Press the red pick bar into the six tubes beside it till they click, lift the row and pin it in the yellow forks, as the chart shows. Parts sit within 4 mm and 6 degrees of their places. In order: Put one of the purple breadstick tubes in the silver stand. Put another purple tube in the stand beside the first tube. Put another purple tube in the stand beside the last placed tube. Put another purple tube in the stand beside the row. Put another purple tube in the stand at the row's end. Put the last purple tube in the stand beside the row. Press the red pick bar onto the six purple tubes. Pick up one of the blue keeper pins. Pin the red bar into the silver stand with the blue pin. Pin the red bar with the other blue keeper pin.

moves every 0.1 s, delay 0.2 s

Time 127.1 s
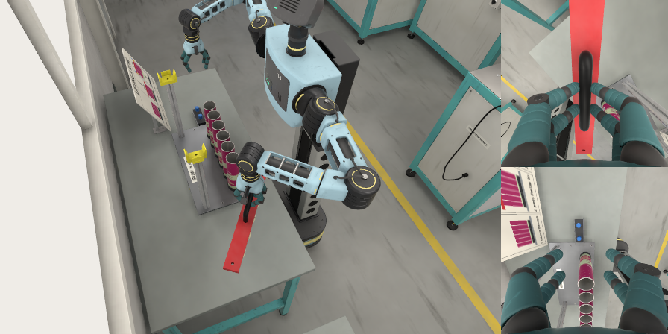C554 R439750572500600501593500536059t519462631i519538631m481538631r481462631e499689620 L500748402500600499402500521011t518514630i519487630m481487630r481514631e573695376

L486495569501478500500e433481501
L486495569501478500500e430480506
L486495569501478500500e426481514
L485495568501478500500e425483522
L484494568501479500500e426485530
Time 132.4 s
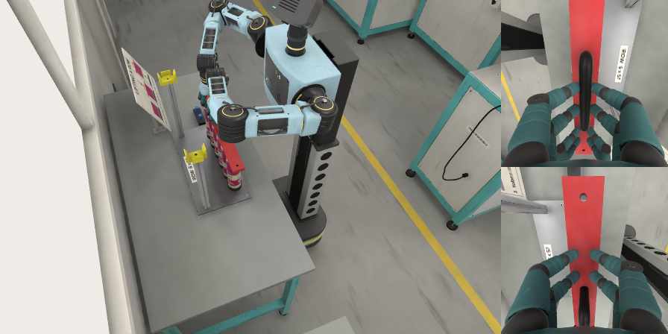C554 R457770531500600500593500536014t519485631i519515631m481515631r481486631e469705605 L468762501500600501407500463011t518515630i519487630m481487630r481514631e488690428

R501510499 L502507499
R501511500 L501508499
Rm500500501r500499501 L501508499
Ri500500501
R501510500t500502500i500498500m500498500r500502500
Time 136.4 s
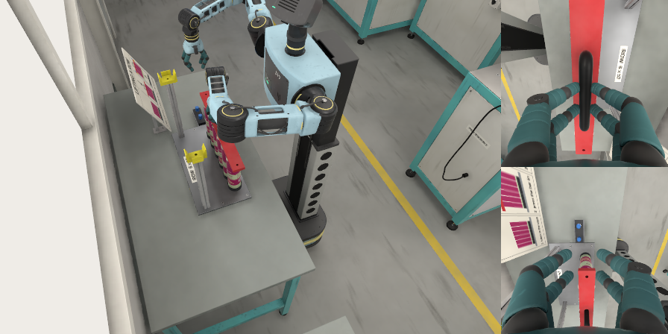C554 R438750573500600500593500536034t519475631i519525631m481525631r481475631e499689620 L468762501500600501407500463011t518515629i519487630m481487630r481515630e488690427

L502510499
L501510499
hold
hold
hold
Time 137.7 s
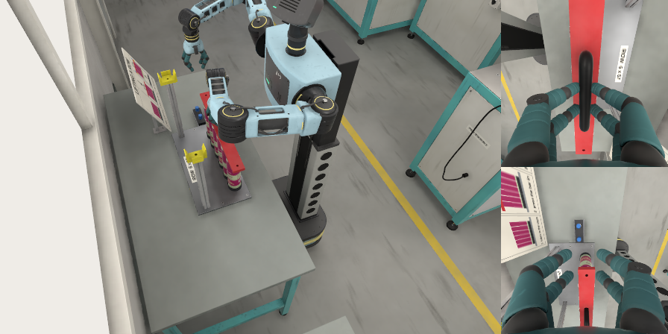C554 R438750573500600500593500536034t519475631i519525631m481525631r481475631e499689620 L468763501499600501407500463011t518515629i519487630m481487630r481515630e488690428

R503498499 L503481500
hold
L502493500
hold
L501495499
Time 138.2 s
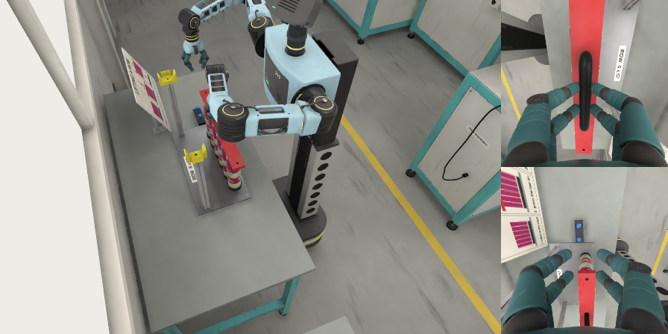C554 R439750573500600500593500536034t519475631i519525631m481525631r481475631e499689620 L469758501500600501407500463011t518515629i519487630m481487630r481514630e488688427

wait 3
L502496499
hold
hold
L502486499
L502475499
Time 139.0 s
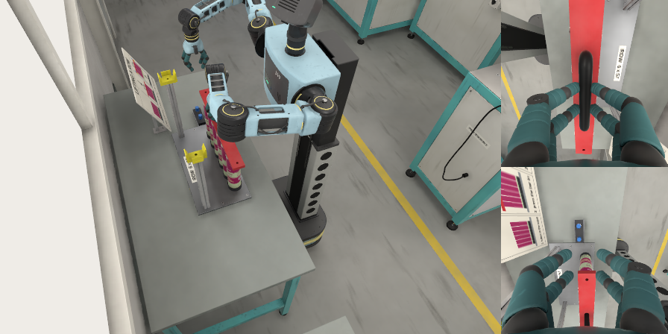C554 R438750573500600500593500536034t519475631i519525631m481525631r481475631e499689620 L468758501500600501407500463011t518515629i519487630m481487630r481514630e488688427

L501463499
L500456498
L497448497
L494441496
L491437495
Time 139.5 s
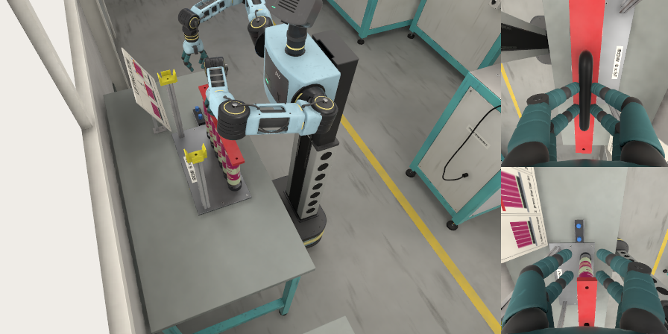C554 R438750573500600500593500536034t519475631i519525631m481525631r481475631e499689620 L468749500500600501407500463011t518515629i519487630m481487630r481514630e489684426

L489435495500499500500
L488434494
R502501500 L486435494
R501510499 L478442491
R499523499 L469452487
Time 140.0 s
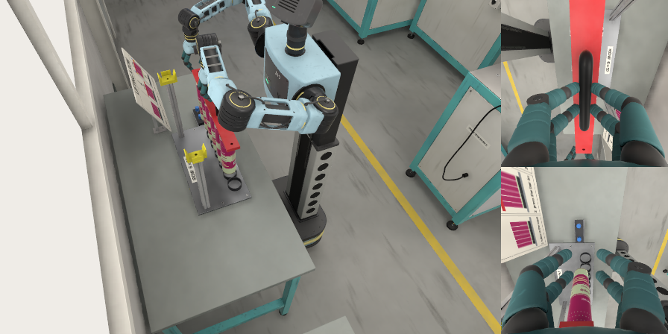C554 R438750573500600500593500536034t519475631i519525631m481525631r481475631e499689620 L464724499500600501407500463011t518515629i519487630m481487630r481514630e491674426

R497540497 L459468483
R495554497 L453482480
R494563496 L452493479
R494566496 L455498480
R495567496 L464503485
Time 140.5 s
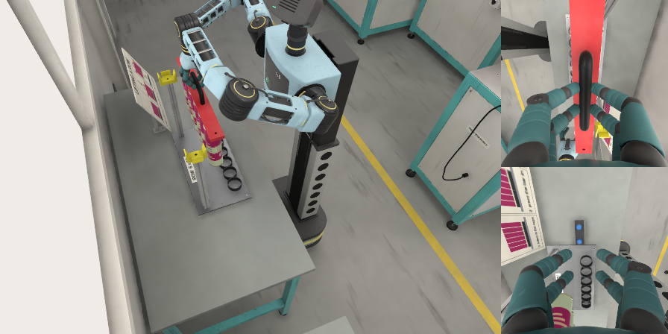C554 R437762573501600500593499536034t519475631i519525631m481525631r481475631e495690619 L449707493501600502407501463011t518515629i519487630m481487630r481514630e492669431

R496567496 L475507489
R499565490 L487511494
R503562482 L495513496
R509553471 L500515498
R514544464 L502515498
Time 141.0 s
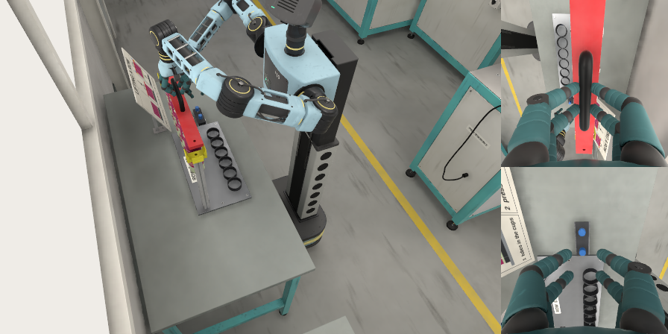C554 R434791571501600500593499536034t519475631i519525631m481525631r481475631e483698615 L434710487501600501407501463011t518515629i519487630m481487630r481514630e490672436

R514533469 L503514499
R510525479 L503512499
R505515490 L503506499
R503507496
hold
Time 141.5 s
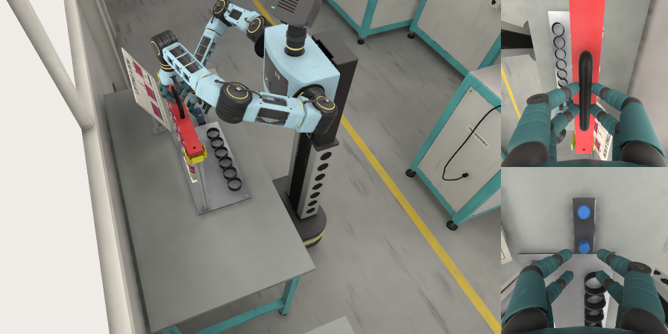C554 R437810559501600500593499536034t519475631i519525631m481525631r481475631e474709608 L433719487500600501407500463011t518515629i519487630m481487630r481514630e489676434

hold
hold
L503496499
hold
hold
R501498500
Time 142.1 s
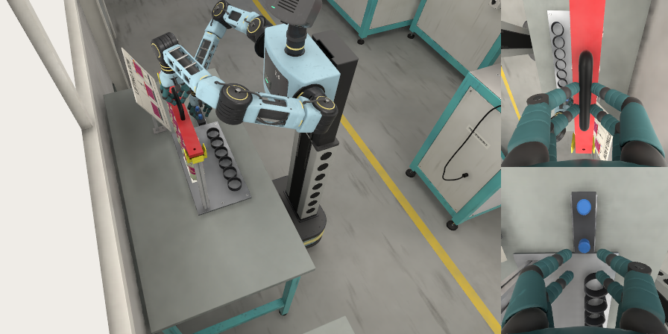C554 R438812558500600500593500536034t519475631i519525631m481525631r481475631e473710607 L433720487500600501407500463011t518515629i519487630m481487630r481514630e489676434

hold
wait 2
R503503499t500501500i500499500r500501500 L504498499501500501500
R503508499500500501500 L505502500
R503513498t500504499i500494499m500494499r500507499e494504495 L504505500
R503515499t500503500i500497500m500496500r500503500 L503505499
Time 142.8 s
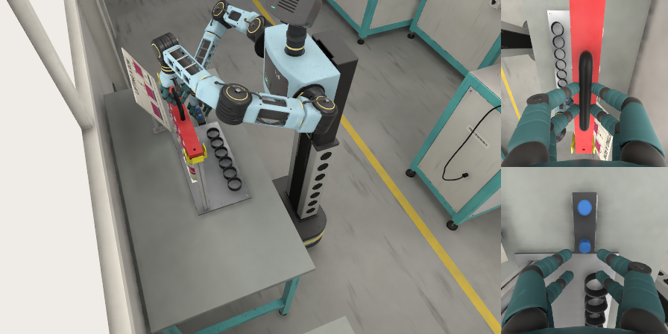C554 R437812558500600500593500536034t519475631i519525631m481525631r481475631e473710607 L433720487500600501407500463011t518515629i519487630m481487630r481514630e489676434

R502513500t500505499i500493499m500493499r500507498 L503504499
R502511500t500502500i500499500m500499500r500501500 L503503499
R502508499t500503499i500495499m500496499r500506499
R502506499t500499501i500501501m500501501r500498501 L503503499t500483493i500526486m500525486r500474486
Rr500498501 L503501499t500494498i500509496m500509496r500491496
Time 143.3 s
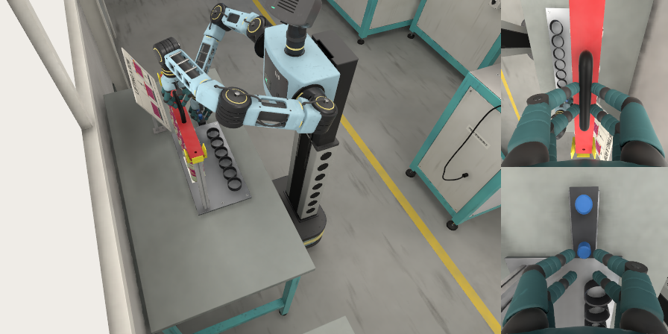C554 R438818558500600500593500537023t519480631i519519630m481520630r481481630e471712605 L433724487499600502407500463011t518515629i519487630m481487630r481514630e489678432

Rt500503501i500497501m500497501r500503501 L503500499t500501500i500499500m500499500r500501500
Rt500505500 L503498499t500503500i500497500m500497500r500503500
R501499500t500506500i500495500m500495500r500505500 L502494499t500504500i500495500m500495500r500504500
Rt500503500i500498500m500498500r500502500 L502485499t500514501i500483501m500483501r500514500
Rt500507497i500489496m500491496r500510496 L503475499t500514501i500485501m500485501r500514500
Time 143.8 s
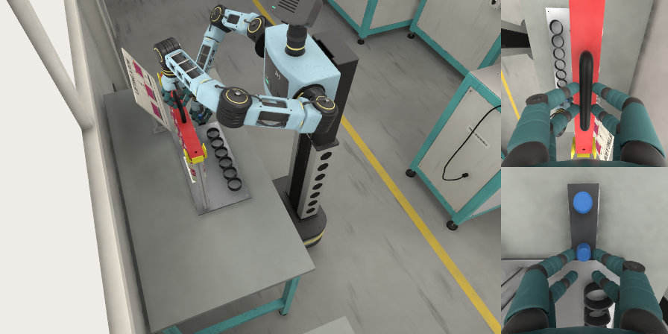C554 R438820558500600500593500536019t519482631i519517631m481518631r481483631e471713605 L434724487499600502407500463016t518517630i519486630m481485630r481517631e489678432

Rt500512494i500480491m500483492r500517492 L508467495t500509501r500510500
R501497500t500513494i500478490m500482492r500518491 L515466490m500495500
R501488499r500513494 L528474479
R501475499r500510496 L540486469
R501459498 L550495461
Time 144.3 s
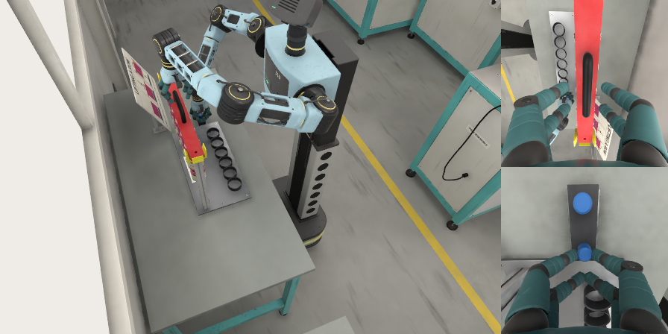C554 R438820558500600500593500536014t519486630i519515631m481506627r481495627e471713605 L435714486499600502407500463044t518531631i519470631m481470631r481530631e490674432

R502446497t500513495i500478490m500489495r500511495 L555501457
R502438494 L557503457
R503434492t500512496i500479491m500490496r500510495 L556504457
R502433491 L555504456
R503433490t500511496i500480492m500491496r500509496 L554505454
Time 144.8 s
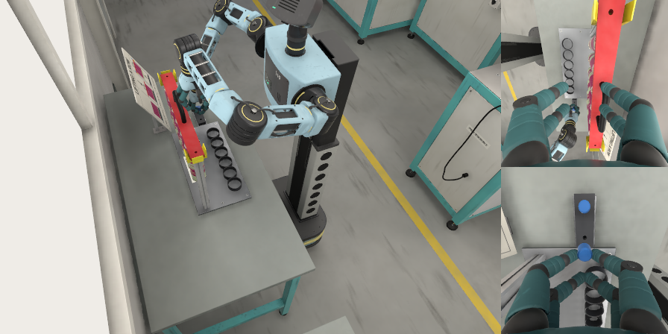C554 R438803557499600500593501536013t519486630i519515631m481506627r481495628e476706610 L455711471497600503407499463044t518530631i519470631m481470631r481531631e500672408

R503433489i500482492m500492496r500508496 L553506452e547508454
R503433488t500510496m500493496r500507496 L551507450
R503433488i500483493m500494497r500506497 L549508449
R503433488i500484493m500495497 L547510447
R503433489t500509497m500495498 L545511446
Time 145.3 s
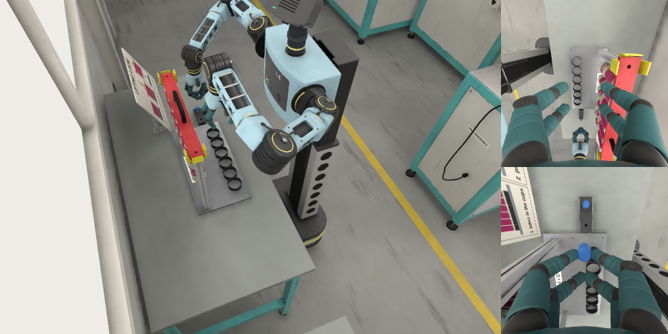C554 R439775553499600500593501536014t519485631i519515631m481506628r481495628e481698614 L477713452497600503407499463044t518530631i519470631m481470631r481531631e519675387

R503433489r500505498 L543512445
R503433489 L542513444
R502434489 L541513444
R499434488 L541513444
R494436486e470495481 L540513444e550514503
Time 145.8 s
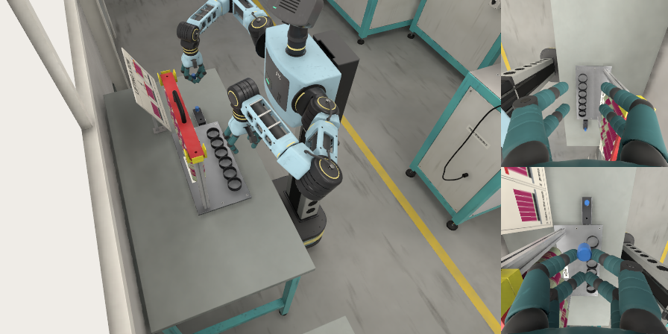C554 R440746548499600500593501536014t519485631i519515631m481507628r481494628e481695614 L496718429498600503407499463044t518530631i519470631m481470631r481531631e548685375

R481444482i500485494m500495498e461495473 L539513446
R468454478 L537512448
R455467474 L531509458
R451479474e461489460 L523506470e533510514
R454492477e472488468 L513504483e512517506
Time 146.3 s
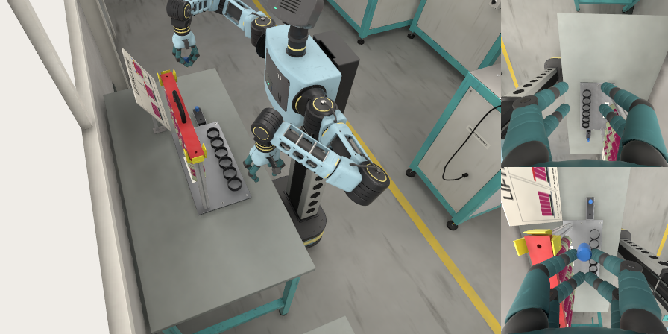C554 R434721542499600500593501536014t519485631i519515631m481507628r481494628e468694605 L512723406499600503407500463044t518530631i519470631m481470631r481531631e580693379

R464503483t500509497i500486494m500496498r500504498e483489478
R478512490e492495489
R489516496
R497513500
R500507501 L502499501
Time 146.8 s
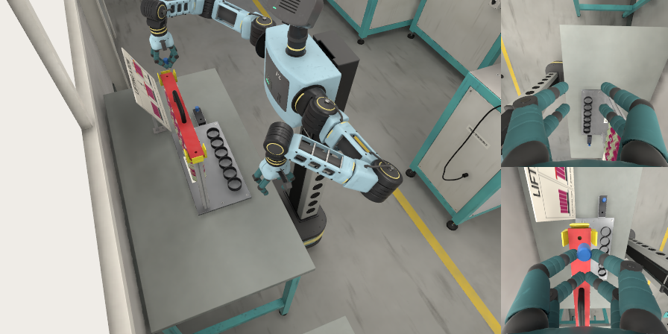C554 R417717533501600500593499536014t519485631i519515631m481507628r481494628e456690592 L517725397499600503407500463044t518530631i519470631m481470631r481531631e589697383

hold
L501500500
hold
hold
hold
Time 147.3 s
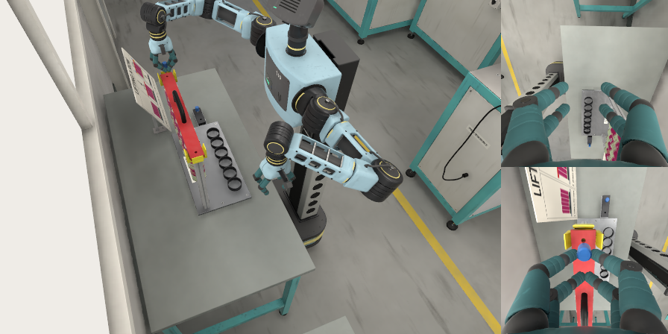C554 R416721532500600500593500536014t519485631i519515631m481507628r481494628e456691593 L518725397499600502407500463044t518530631i519470631m481470631r481531631e589697383

R501500501 L501499502
R501500502 L500499503
hold
hold
hold
hold
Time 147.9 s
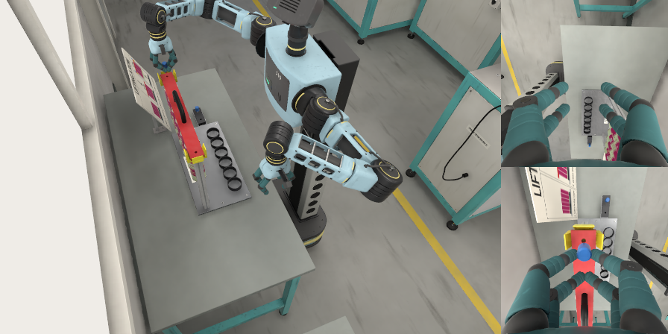C554 R416721533499600500593500536014t519485631i519515631m481507628r481494628e457691593 L518725398499600502407500463044t518530631i519470631m481470631r481531631e588697382

R501501501
R501503501
R500505501
R500506501
R500507501
R501507501
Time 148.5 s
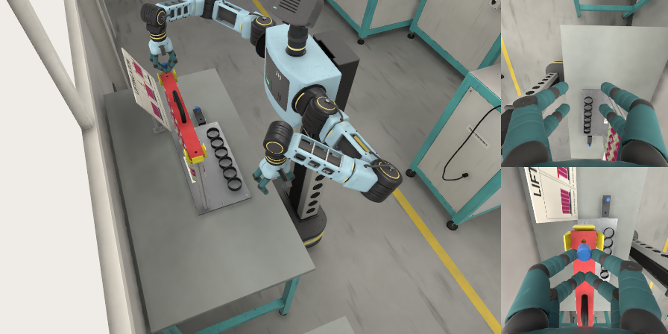C554 R416722533499600500593501536014t519485631i519515631m481507628r481494628e457691593 L517725398499600502407500463044t518530631i519470631m481470631r481531631e588697382

R501507501
R501506500
R501506500
R501507501
R501507501
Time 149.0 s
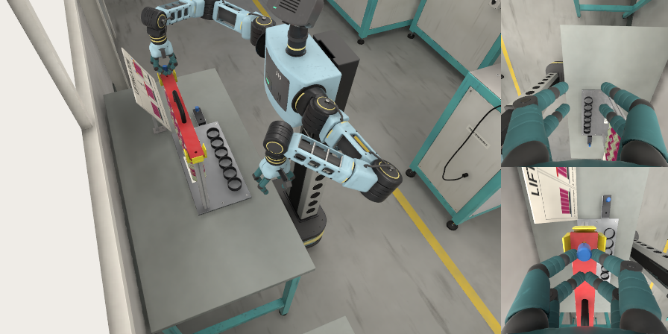C554 R415725533500600500593500536014t519485631i519515631m481507628r481494628e457692593 L517725398499600502407500463044t518530631i519470631m481470631r481531631e588697382

R501507501
R501507501
R501507501
R501506501
R501506501
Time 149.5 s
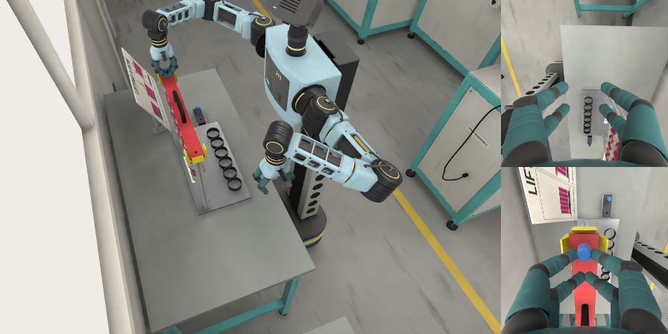C554 R415728533499600500593500536014t519485631i519515631m481507628r481494628e457693594 L517725398499600502407500463044t518530631i519470631m481470631r481531631e588697382

R501507501
R501507501
R501507501
R501505501
hold
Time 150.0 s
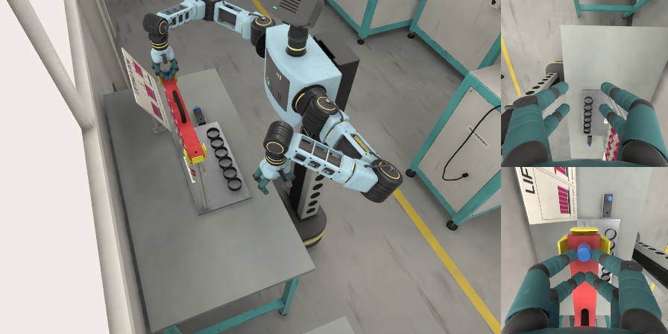C554 R415731533499600500593500536014t519485631i519515631m481507628r481494628e458694594 L518725398499600502407500463044t518530631i519470631m481470631r481531631e588697382

hold
Rt500507498i500489496m500497498r500503498
Rt500502500i500496499m500499500r500501500
Rt500499500i500501500m500501500r500499500
Rt500497500i500503500m500503500r500497500
Rt500495499i500505500m500505500r500495500
Rt500494500i500507500m500509502r500489502
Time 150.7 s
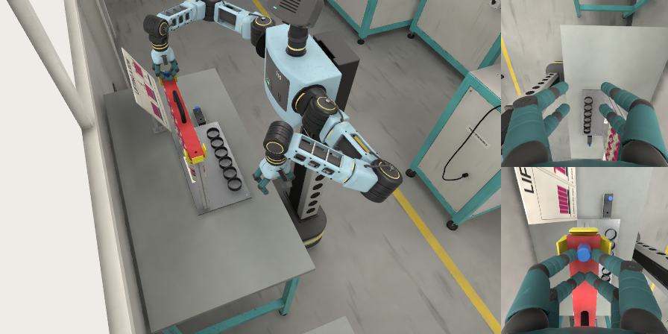C554 R416732533499600500593500536016t519484631i519516631m481508628r481494628e458694595 L518725398499600502407500463044t518530631i519470631m481470631r481531631e588697382

Rt500497500i500504500m500510502r500489502
Rm500509502r500490502
R501497501
R501488501
R501478501t500497500i500504500m500506501r500494501
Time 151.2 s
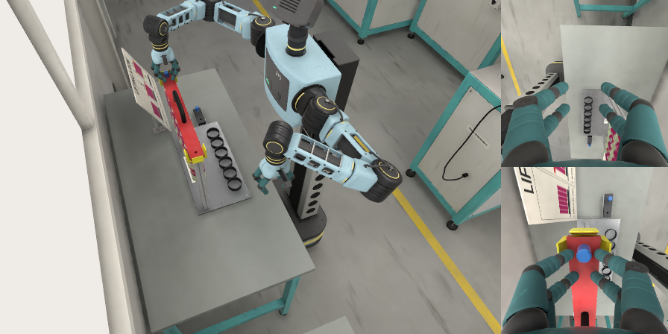C554 R415732533499600500593500536027t519478631i519521631m481518630r481482630e458694595 L517725398499600502407500463044t518530631i519470631m481470631r481531631e588697382

R505470504
R512468509t500497500i500503500
R523477520
R534489530
R542502539
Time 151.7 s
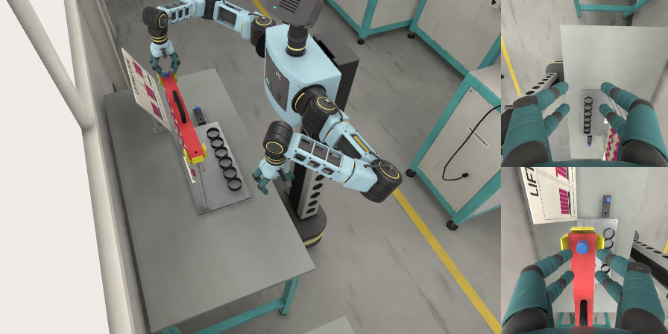C554 R417724534499600500593501536033t519476631i519525631m481524631r481476631e458692595 L517725398499600502407500463044t518530631i519470631m481470631r481531631e588697382

R546511543500500499500
R541525542
R532539539500500498500
R519552531
R508559524
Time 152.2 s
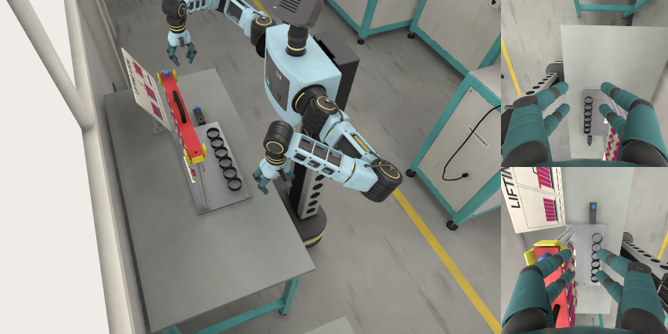C554 R432724549498600500593502536034t519475631i519525631m481525631r481475631e474693610 L518725398499600502407500463044t518530631i519470631m481470631r481531631e588697382

R501563518
R498565516
R497565516
R497565516
R496565516
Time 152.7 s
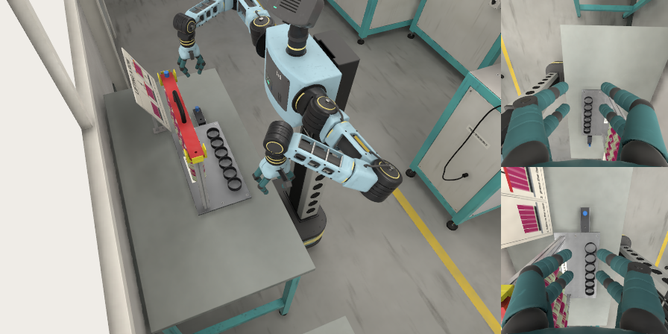C554 R436749559501600500593499537034t519475631i519525631m481525631r481475631e487694616 L517725398499600502407500463044t518530631i519470631m481470631r481531631e588697382

R496565516
R496565516
R497565516 L501500500
R497565516
R497564515
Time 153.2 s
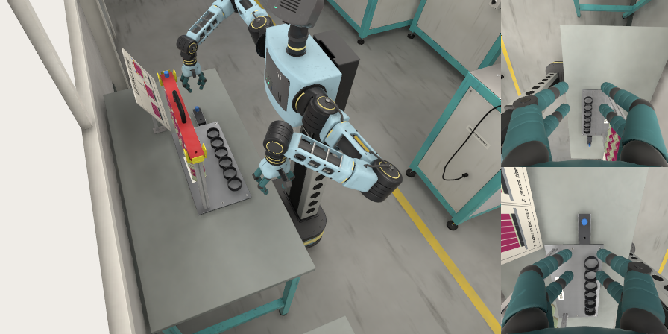C554 R434778566501600500593499537034t519475631i519525631m481525631r481475631e485696616 L517725398499600502407500463044t518530631i519470631m481470631r481531631e588697382

R497559513
R498552509
R499541505e483514489
R500531502
R500517501
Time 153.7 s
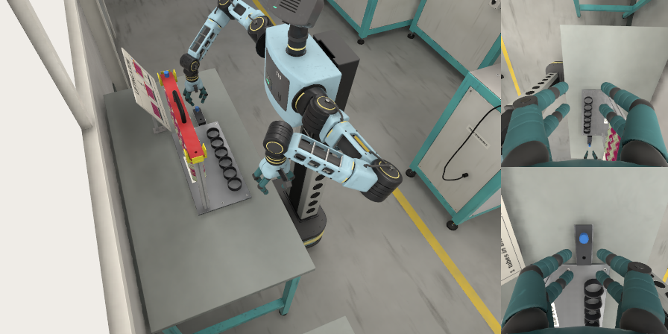C554 R432804572501600500593499537034t519475631i519525631m481525631r481475631e478703612 L517725398499600502407500463044t518530631i519470631m481470631r481531631e588697382

R501508500
hold
hold
hold
hold
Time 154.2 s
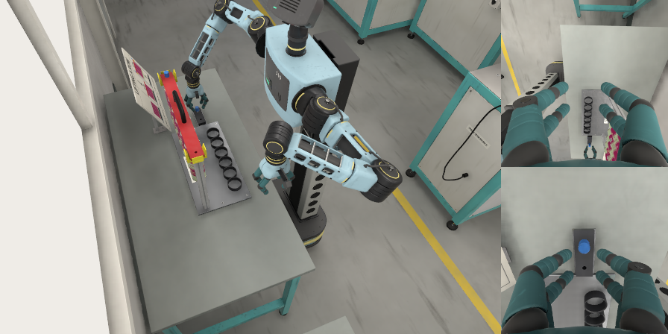C554 R432812573500600500593500537034t519475631i519525631m481525631r481475631e475706609 L517725398499600502407500463044t518530631i519470631m481470631r481531631e588697382

hold
R500500499
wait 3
R502503499t500501500i500498500m500498500r500502500
R502507499i500499500m500499500
R502512499t500504499i500494499m500494499r500507499
R501514499t500503500i500497500m500497500r500503500
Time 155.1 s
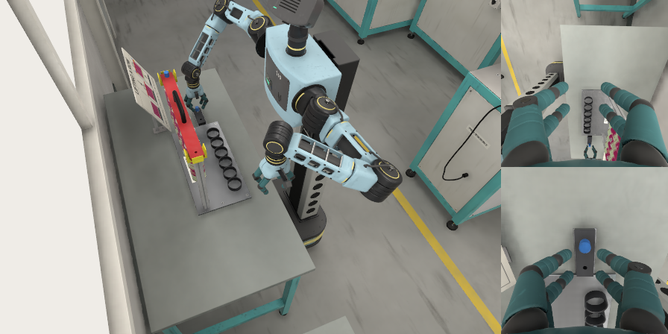C554 R432813572500600500593500536034t519475631i519525631m481525631r481475631e475706609 L517725398499600502407500463044t518530631i519470631m481470631r481531631e588697382

R501514500t500505499i500493498m500493498r500507498
R501511500t500502500i500499500m500499500r500501500
R501508501t500502499i500496499m500496499r500505499
R501506500t500499501i500502501m500502501r500498501
hold
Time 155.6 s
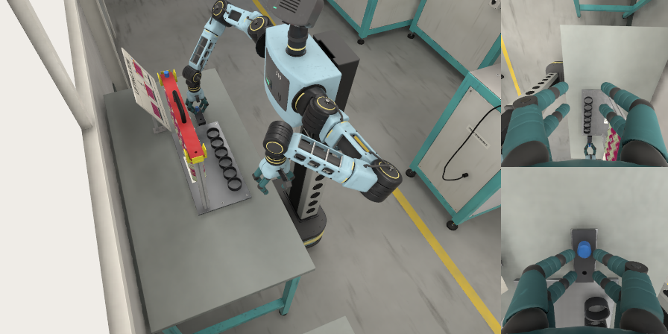C554 R432818572500600500593500536023t519480630i519519630m481519630r481481630e472708607 L517725398499600502407500463044t518530631i519470631m481470631r481531631e588697382

Rt500499501i500502501m500502501
hold
Rt500505500i500496500m500496500r500505500
Ri500495500m500495500
Rt500506500m500495500
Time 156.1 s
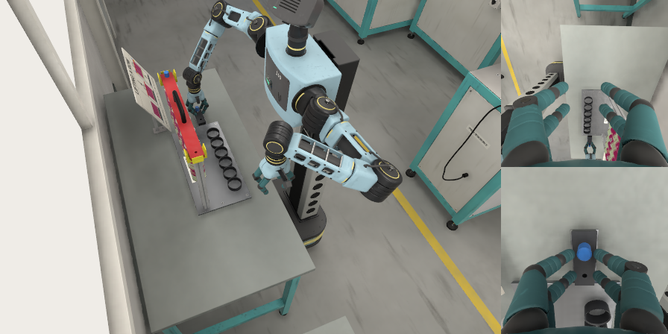C554 R432820572500600500593500536024t519480631i519520631m481520631r481480631e472709607 L517725398499600502407500463044t518530631i519470631m481470631r481531631e588697382

Rt500505500i500495500m500495500r500504500
Rt500505498i500493498m500494498r500506498
Rt500510495i500483493m500485493r500515493
R500498500t500513494i500478490m500482491r500519491
R501489500t500511495i500481491m500488494r500513493
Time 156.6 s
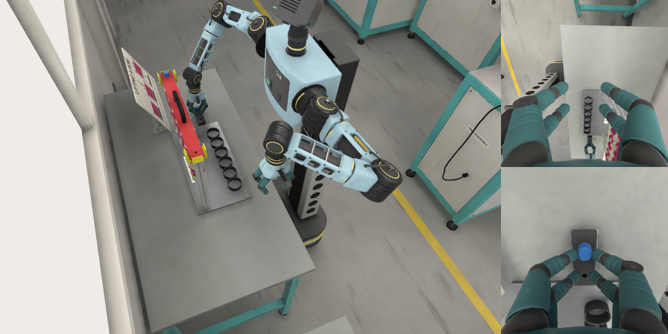C554 R432820572500600500593500536015t519485631i519517631m481513630r481488630e472709607 L517725398499600502407500463044t518530631i519470631m481470631r481531631e588697382

R501477499t500512496i500481492m500491497r500509496
R502462496
R504451490i500480492m500490496r500510496
R509449477
R513453464t500511496i500482493m500493497r500508497
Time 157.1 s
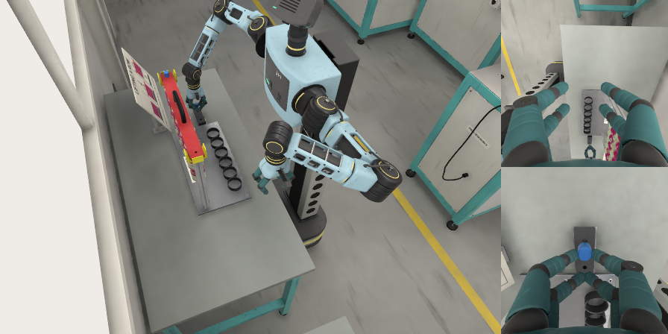C554 R433812571500600500593500536013t519486631i519515631m481506628r481494628e474706609 L517725398499600502407500463044t518530631i519470631m481470631r481531631e588697382

R517458454t500510496i500484493m500495497r500506497
R518460450t500508497i500486494m500496498r500505498
R519461449i500487495m500497498r500504498
R519461449t500507497r500503498
R519462449m500497499
